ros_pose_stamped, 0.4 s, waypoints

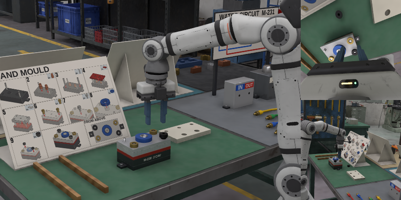R 474 160 119, 0 0 -100, -33 -94 0, 39. Base. Camera -574 1113 624, 71 -63 -30, -66 -75 1
pose: {position: {x: 0.4742, y: 0.1600, z: 0.1190}, orientation: {x: -0.986, y: 0.167, z: 0.001, w: 0.001}}
gripper: {position: 0.0389}
base: {forward: 0.0000, left: 0.0000, turn_left: 0.000}

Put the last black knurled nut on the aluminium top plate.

pose: {position: {x: 0.5367, y: 0.1608, z: 0.1015}, orientation: {x: -0.999, y: -0.052, z: -0.001, w: 0.002}}
gripper: {position: 0.0476}
base: {forward: -0.0001, left: 0.0000, turn_left: 0.000}
